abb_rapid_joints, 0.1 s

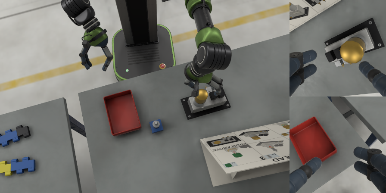R joints -5 -15 121 27 -60 96, 515 -175 210, 59 -20 -79, -32 -95 0, 47, tips 0 -33 145, 12 32 147, -12 32 147. L joints -1 31 71 17 -109 72, 660 227 204, 15 35 -92, -37 -85 -38, 62, tips 0 40 146, 12 -39 147, -12 -39 147. Torso joints 808. Base. Camera 966 25 1044, -34 -3 -94, 10 99 -6
T_ROB_R: MoveAbsJ [-4.9,-14.8,120.8,27.4,-59.8,95.8], vmax, fine, tool0;
T_ROB_R: g_MoveTo 47.1;
T_ROB_R: Set_thumb [0.0,-32.6,145.3];
T_ROB_R: Set_index [11.5,31.5,146.8];
T_ROB_R: Set_middle [-11.5,31.5,146.8];
T_ROB_L: MoveAbsJ [-1.1,31.4,71.4,17.2,-108.7,72.2], vmax, fine, tool0;
T_ROB_L: g_MoveTo 62.0;
T_ROB_L: Set_thumb [0.0,40.3,145.6];
T_ROB_L: Set_index [11.5,-38.8,146.9];
T_ROB_L: Set_middle [-11.5,-38.8,146.9];
Set_torso [808.1];
Set_base [0.0,0.0,0.0];

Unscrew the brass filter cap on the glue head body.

T_ROB_R: MoveAbsJ [-5.0,-14.8,120.9,27.3,-59.8,95.8], vmax, fine, tool0;
T_ROB_R: g_MoveTo 47.5;
T_ROB_R: Set_thumb [0.0,-33.2,145.0];
T_ROB_R: Set_index [11.5,31.5,146.5];
T_ROB_R: Set_middle [-11.5,31.5,146.5];
T_ROB_L: MoveAbsJ [-5.9,31.1,72.0,17.6,-108.6,74.2], vmax, fine, tool0;
T_ROB_L: g_MoveTo 62.2;
T_ROB_L: Set_thumb [0.0,40.3,145.5];
T_ROB_L: Set_index [11.5,-39.2,146.9];
T_ROB_L: Set_middle [-11.5,-39.2,146.9];
Set_base [9.5,10.4,1.9];
